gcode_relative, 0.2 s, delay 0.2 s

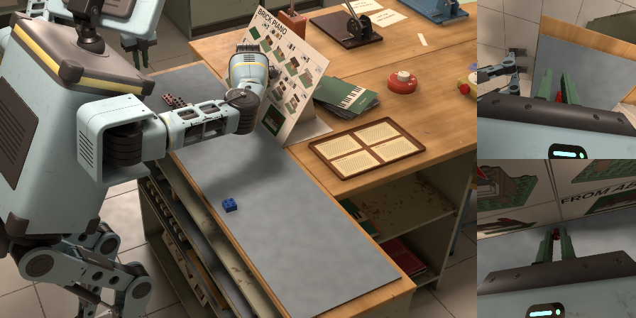R 606 -28 830, 0 0 -100, -15 -99 0, 14. L 429 333 895, 0 0 -100, 99 -13 0, 18. Base. Camera -414 -1357 1993, 46 62 -63, 80 -60 0

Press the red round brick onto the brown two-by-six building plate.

T1 G91 G1 X-5.4 Y2.6 Z23.5 A0.0 B0.0 C0.0 S0.0
